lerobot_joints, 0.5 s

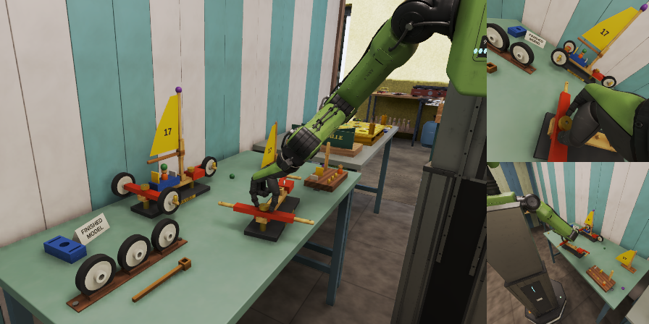R joints -27 40 114 -88 101, 278 -428 98, -1 2 -100, 14 -99 -2, 20, tips 15 22 125, 15 71 126, 7 43 74, -10 40 66. Torso joints 799. Base. Camera 915 113 493, -68 -67 -31, -71 70 3
{"j1.pos": -27.2, "j2.pos": 40.2, "j3.pos": 114.4, "j4.pos": -88.3, "j5.pos": 100.5, "grip.pos": 21, "thumb_x.pos": 15.0, "thumb_y.pos": 22.3, "thumb_z.pos": 124.7, "index_x.pos": 15.3, "index_y.pos": 71.3, "index_z.pos": 125.7, "middle_x.pos": 6.6, "middle_y.pos": 43.2, "middle_z.pos": 74.4, "ring_x.pos": -10.0, "ring_y.pos": 40.1, "ring_z.pos": 66.3, "t1.pos": 799.2, "forward.pos": 0.0, "left.pos": 0.0, "turn_left.pos": 0.0}

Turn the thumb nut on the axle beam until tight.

{"j1.pos": -33.6, "j2.pos": 45.1, "j3.pos": 115.8, "j4.pos": -75.5, "j5.pos": 93.7, "grip.pos": 21, "thumb_x.pos": 15.1, "thumb_y.pos": 21.7, "thumb_z.pos": 124.8, "index_x.pos": 15.3, "index_y.pos": 71.5, "index_z.pos": 125.8, "middle_x.pos": 6.6, "middle_y.pos": 43.3, "middle_z.pos": 74.6, "ring_x.pos": -9.9, "ring_y.pos": 40.1, "ring_z.pos": 66.6, "t1.pos": 799.2, "forward.pos": 0.0, "left.pos": 0.0, "turn_left.pos": 0.0}
